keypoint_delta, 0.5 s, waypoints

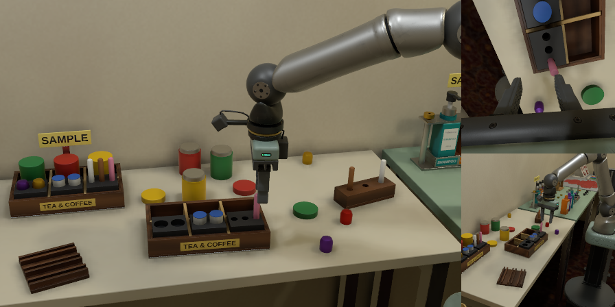R 72 619 1105, -1 100 0, -2 0 100, 45. Camera 1573, 1 44 90, 100 -2 0

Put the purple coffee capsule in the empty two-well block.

R615511494501499499501499499
